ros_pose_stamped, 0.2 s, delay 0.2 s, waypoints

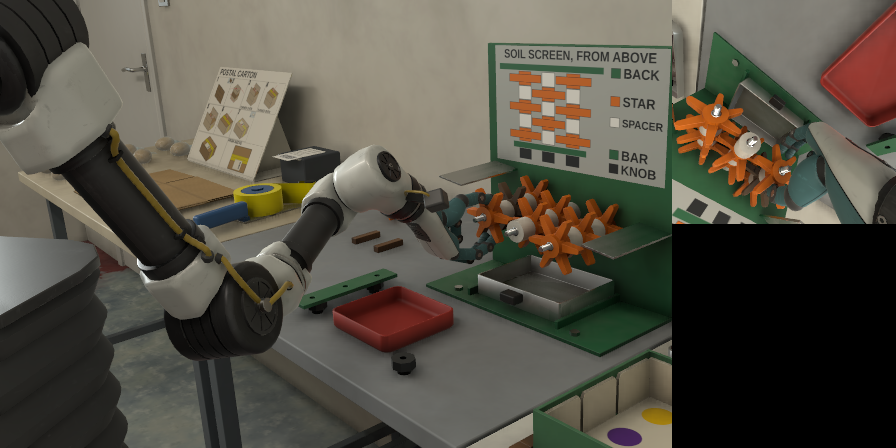R 596 -466 126, 82 -57 0, 0 0 -100, 45, tips 15 15 125, 23 75 126, 6 75 126, -10 40 66, -21 39 59. Base. Camera -494 -660 480, 89 35 -30, 34 -94 -8
pose: {position: {x: 0.5958, y: -0.4656, z: 0.1258}, orientation: {x: -0.327, y: 0.627, z: -0.627, w: 0.325}}
gripper: {position: 0.0454}
thumb: {thumb_x: 0.0152, thumb_y: 0.0150, thumb_z: 0.1246}
index: {index_x: 0.0233, index_y: 0.0754, index_z: 0.1256}
middle: {middle_x: 0.0064, middle_y: 0.0754, middle_z: 0.1257}
ring: {ring_x: -0.0099, ring_y: 0.0403, ring_z: 0.0658}
little: {little_x: -0.0211, little_y: 0.0393, little_z: 0.0594}
base: {forward: 0.0000, left: 0.0000, turn_left: 0.000}

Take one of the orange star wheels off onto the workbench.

pose: {position: {x: 0.5840, y: -0.4571, z: 0.1266}, orientation: {x: -0.327, y: 0.627, z: -0.627, w: 0.326}}
gripper: {position: 0.0246}
thumb: {thumb_x: 0.0164, thumb_y: 0.0379, thumb_z: 0.1198}
index: {index_x: 0.0223, index_y: 0.0630, index_z: 0.1231}
middle: {middle_x: 0.0063, middle_y: 0.0633, middle_z: 0.1219}
ring: {ring_x: -0.0098, ring_y: 0.0403, ring_z: 0.0607}
little: {little_x: -0.0201, little_y: 0.0393, little_z: 0.0560}
base: {forward: 0.0000, left: 0.0002, turn_left: 0.001}
